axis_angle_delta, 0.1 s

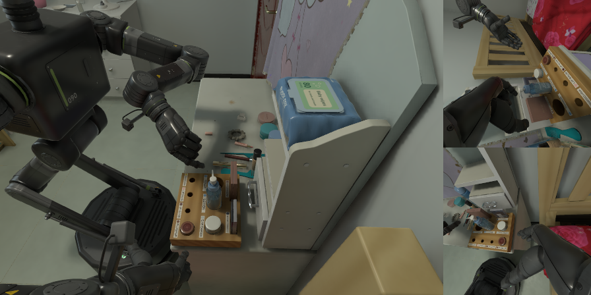R 446 -351 164, -41 67 -62, 87 7 -49, 96, tips 15 -12 123, 21 106 124, 4 106 125, -13 107 122, -28 104 102. L 462 -101 182, 68 20 -70, -35 93 -7, 40, tips 15 -9 125, 15 -84 126, 7 -44 74, -10 -40 66, -22 -39 60. Base. Camera 608 -510 639, -14 69 -71, 98 20 0

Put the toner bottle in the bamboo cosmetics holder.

right position: 0.0 0.0 0.0
left position: 0.0 5.1 2.3; rotation: -0.41 0.70 0.59 12.8; gripper: 4.1; thumb: 0.0 0.1 0.0; index: 0.0 -0.1 0.0; middle: 0.0 0.0 0.0; ring: 0.0 0.0 0.0; little: 0.0 0.0 0.0
base: 0.0 0.0 0.0
